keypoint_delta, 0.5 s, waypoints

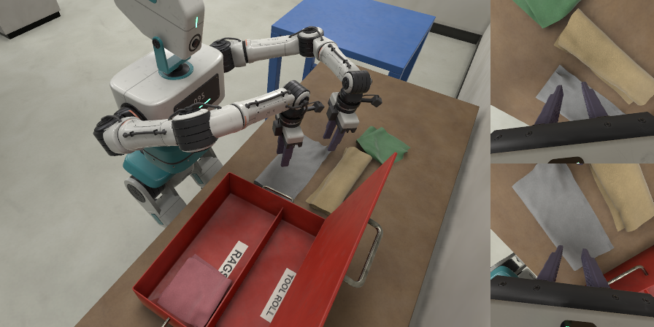R 126 809 717, -3 100 5, 20 5 -98, 42. L 290 811 787, -8 99 8, 15 10 -98, 42. Base. Camera 904, 0 76 65, 100 -1 0

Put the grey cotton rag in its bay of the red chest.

R492496518517503489499497487 L493495498497498487515506489 B500500500
